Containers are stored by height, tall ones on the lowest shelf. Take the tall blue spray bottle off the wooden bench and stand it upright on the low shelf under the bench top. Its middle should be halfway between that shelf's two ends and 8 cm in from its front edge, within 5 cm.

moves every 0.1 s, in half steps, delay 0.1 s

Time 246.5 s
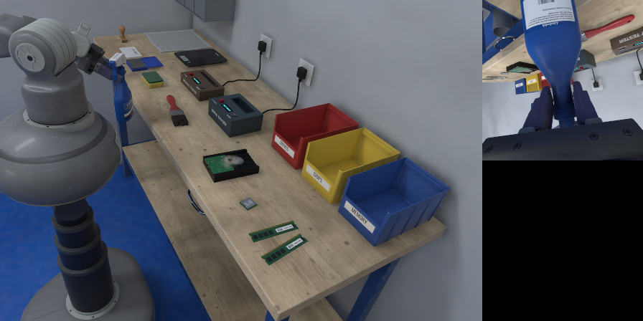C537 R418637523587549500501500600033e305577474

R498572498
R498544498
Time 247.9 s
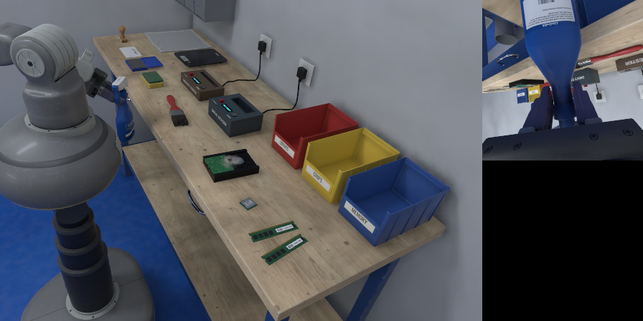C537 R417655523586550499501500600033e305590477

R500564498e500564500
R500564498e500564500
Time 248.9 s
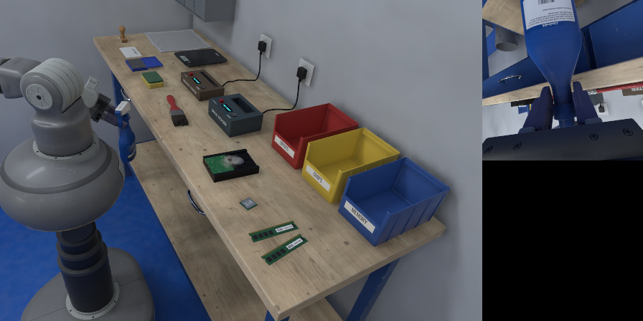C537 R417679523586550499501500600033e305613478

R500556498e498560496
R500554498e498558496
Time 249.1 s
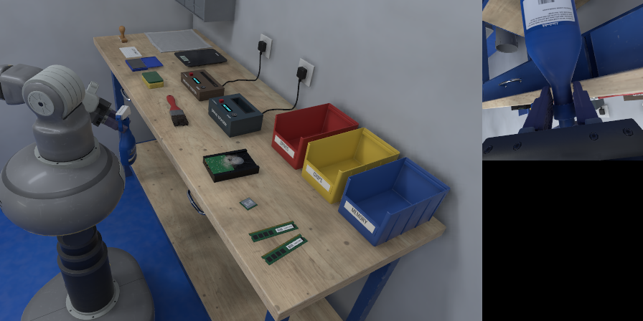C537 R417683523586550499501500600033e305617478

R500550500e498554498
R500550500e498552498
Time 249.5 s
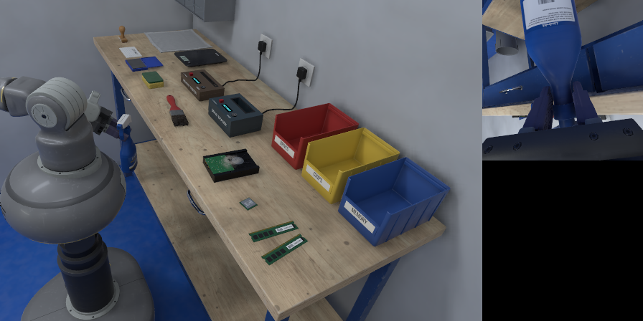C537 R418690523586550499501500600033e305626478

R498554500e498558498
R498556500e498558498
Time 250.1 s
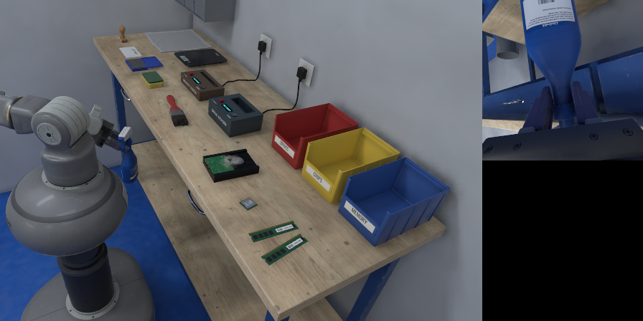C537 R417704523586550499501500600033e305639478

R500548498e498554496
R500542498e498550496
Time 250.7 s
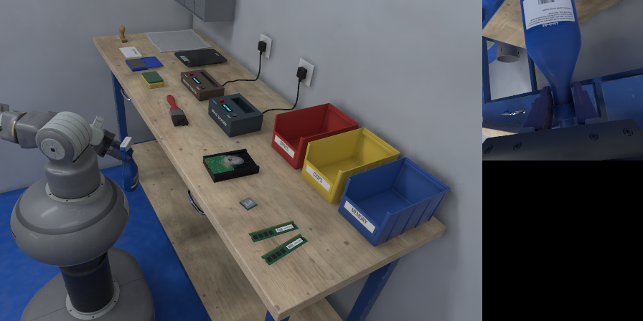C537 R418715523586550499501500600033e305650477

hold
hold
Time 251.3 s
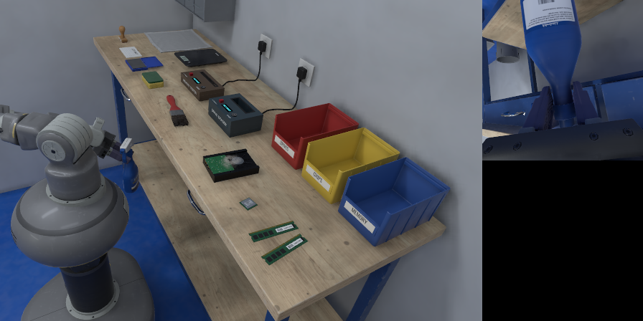C537 R418717523586550499501500600033e305650478

R502614504
R502632504
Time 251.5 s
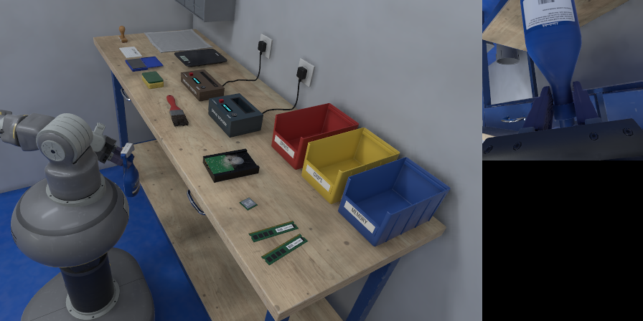C537 R418724523587550499501500600033e306655479

R502642504
R502646502500500500500
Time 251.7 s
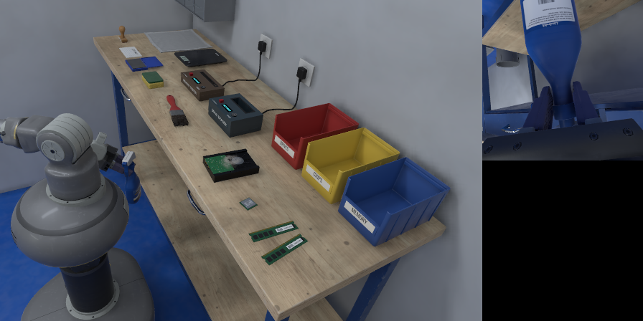C537 R418734524587550499501500600033e307663480

R504648502
R507648505
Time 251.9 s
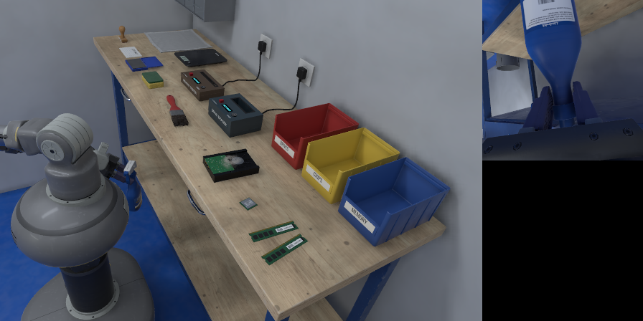C537 R418746524587549499501500600033e309671481

R513646510e545596527
R526642519e553586549
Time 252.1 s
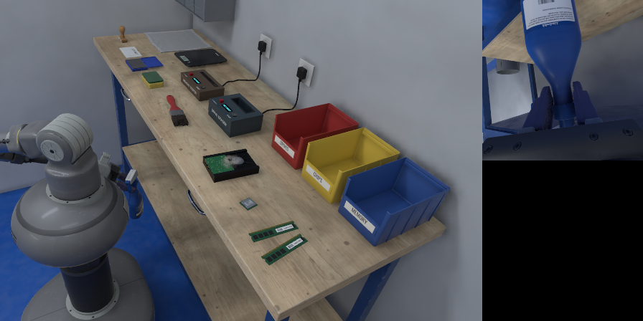C537 R419758525587549500501500600033e311681480

R541634529e564576570
R562620542e576570588
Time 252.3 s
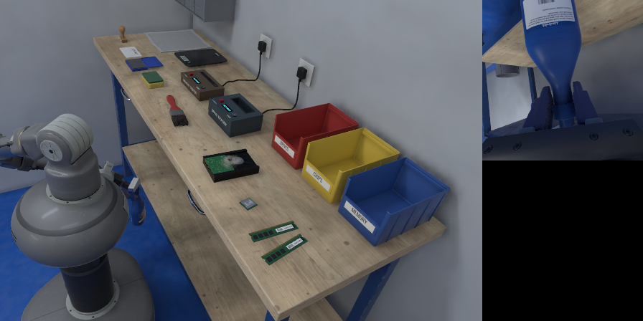C537 R421769526587549499501500600033e315688483

R580602552e587564597
R597580564e597544614
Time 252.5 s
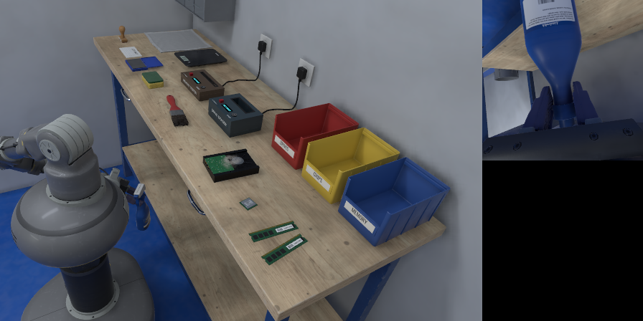C537 R426778529587549499501500600033e321694489

R610558571e610524630
R620538579e619506635
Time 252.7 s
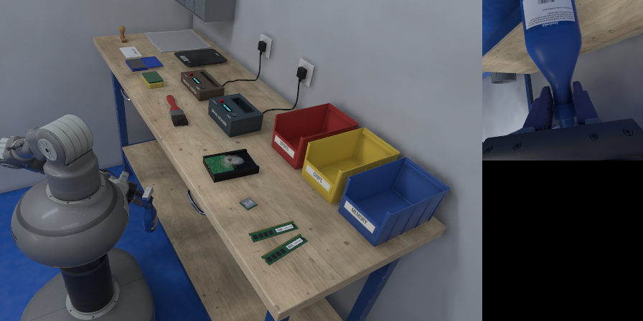C537 R433785534587549499501500600033e328699497

R624526579e626498630
R624518579e630496614
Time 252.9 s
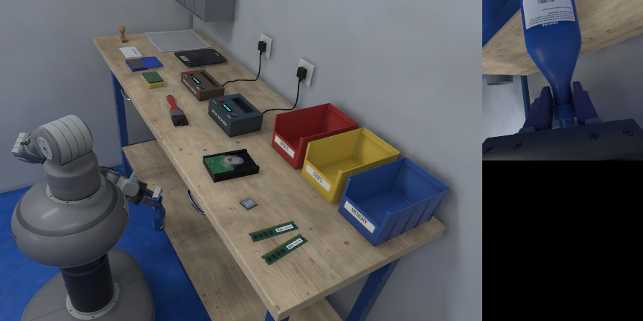C537 R442789540587549499501500600033e337701507

R618516576e631494598
R603520567e628496580
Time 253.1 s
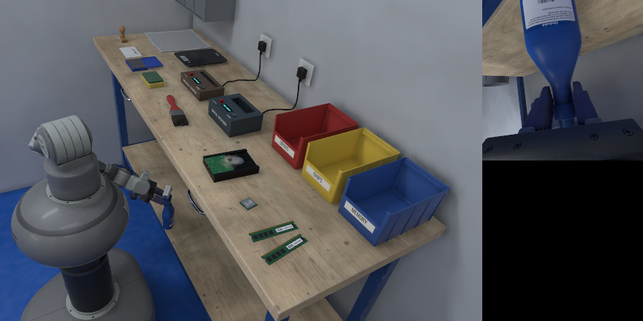C537 R452791546587550499501500600033e347701516

R582528554e621496565
R556534537e601498546
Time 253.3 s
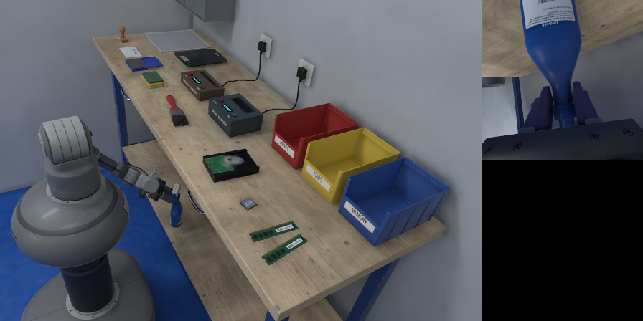C537 R460793551587550499501500600033e357700523

R532534522e579500531
R515522512e546502518
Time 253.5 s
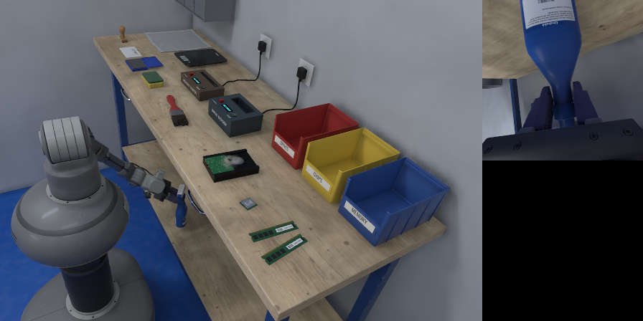C537 R464796553587550499501500600033e366700527

Re525498511
R502500504
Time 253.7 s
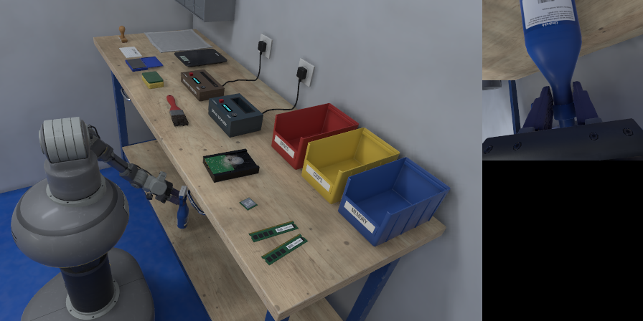C537 R465798554587550499501500600033e371701529

hold
hold
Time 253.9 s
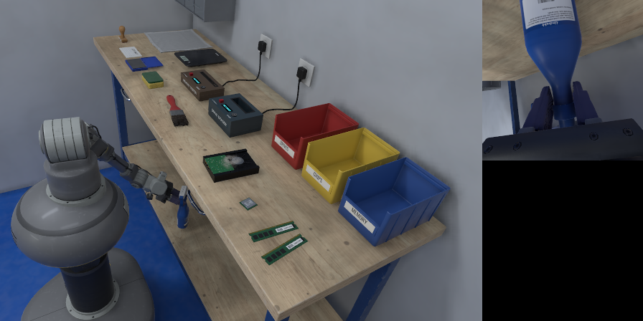C537 R465798554587550499501500600033e372700529

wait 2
R500502500
R500506500e510502503
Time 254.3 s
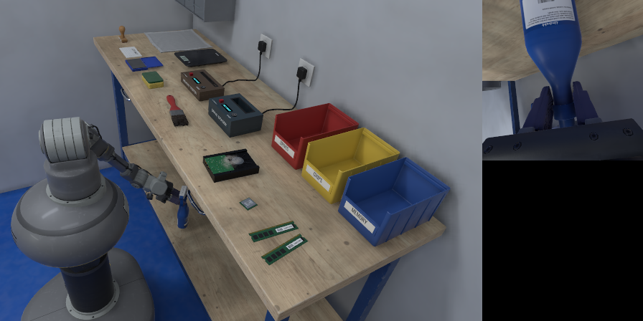C537 R465799554587550499501500600033e372700529

R500510500e517500506
R498512500e521500507
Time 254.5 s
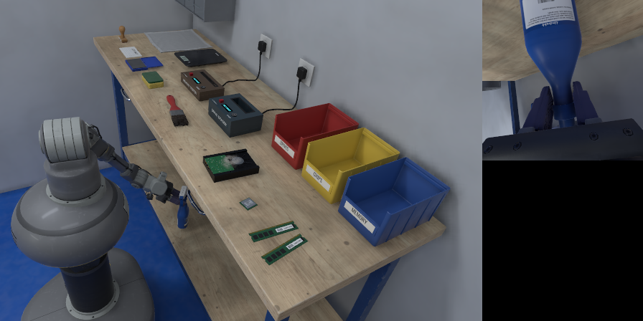C537 R465799554587550499501500600033e373701529

R498512500e521500507
R498514498e524502505
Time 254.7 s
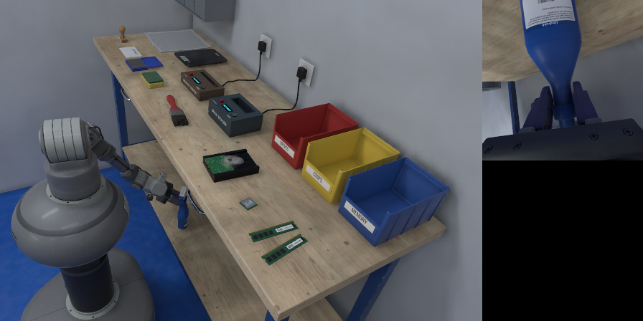C537 R465800555587550499501500600033e374701530

R500514500e524502505
R500512500e525502507
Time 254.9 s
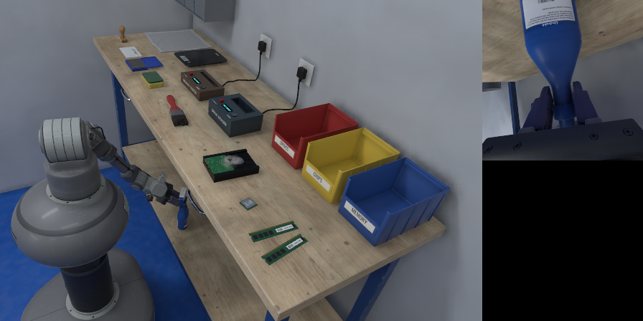C537 R465801554587550500501500600033e376701530

R500512500e525502507
R498512500e525500507
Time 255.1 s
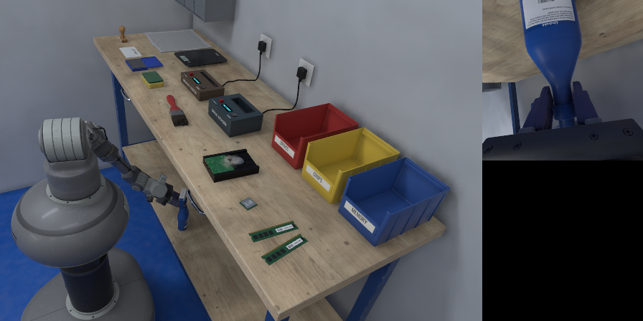C537 R465803554587550499501500600033e378701531

R498514500e528502505
R500498500500500500500e498500500
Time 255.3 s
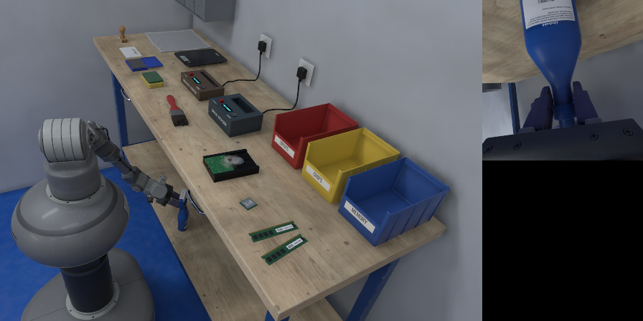C537 R465803554587549499501500600033e380701531

R500498500
hold
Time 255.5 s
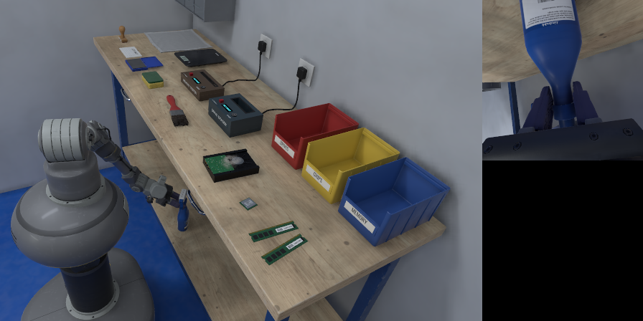C537 R465803554587549499501500600033e381700531

hold
hold
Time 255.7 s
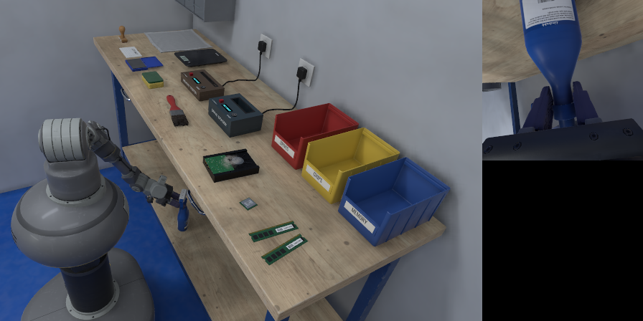C537 R465803554587549499501500600033e380701531

hold
R500500500500500502510
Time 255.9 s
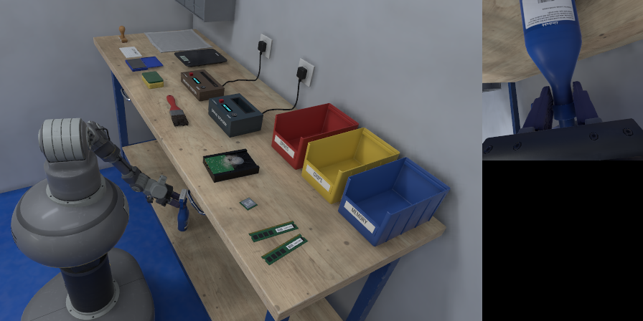C537 R465803554587549499501500600033e380701531

hold
hold
hold
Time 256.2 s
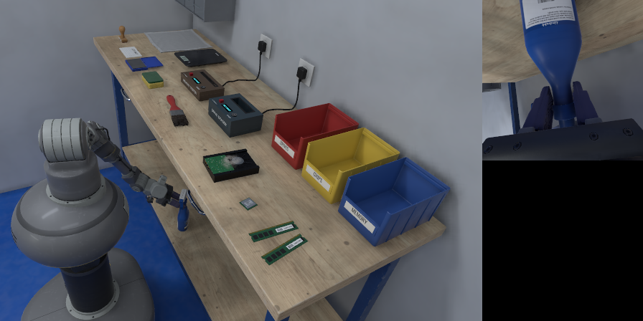C537 R465803554587549499501500600033e380701531

hold
hold
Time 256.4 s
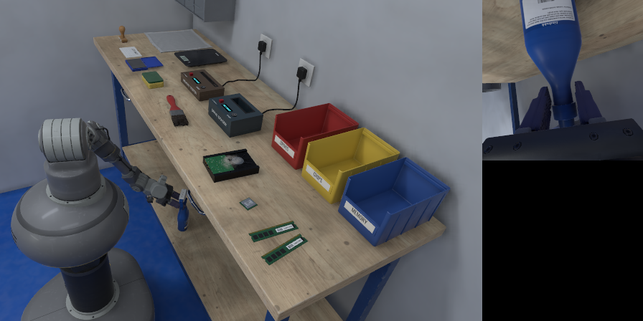C537 R465804554587550499501500600043e380701531

R498500500
R486500500
R470502500
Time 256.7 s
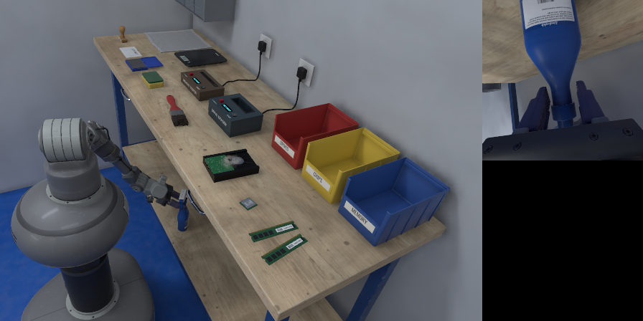C537 R465804554587550499501500600043e380701531

R446502500
R424500499500500500540
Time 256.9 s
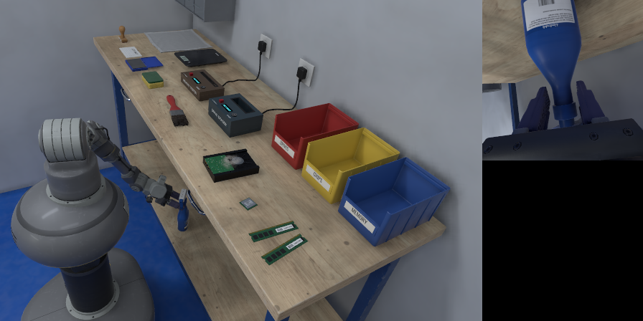C537 R464804554587550499501500600043e379701531

R403490501500500500540
R389480501500500500540
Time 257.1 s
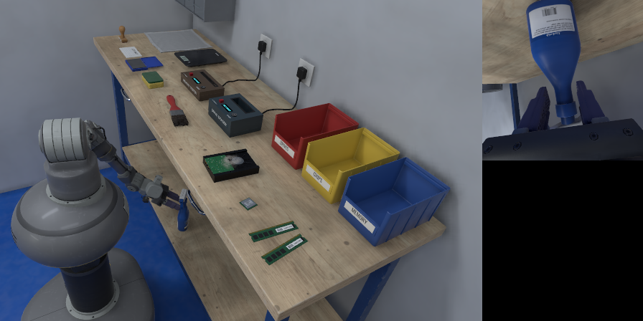C537 R459804554587550499501500600043e376700531

R387472501500500500540
R395472500500500500528
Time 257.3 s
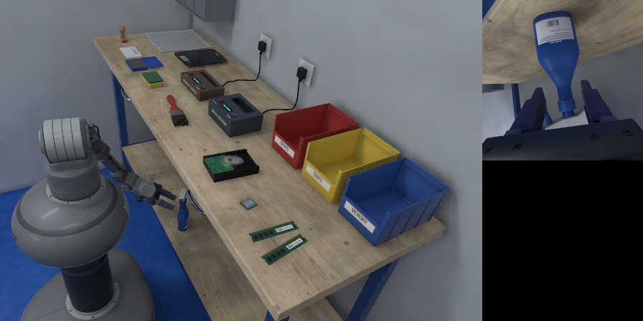C537 R451803555587550500501500600066e370698530

R413474500
R430478500
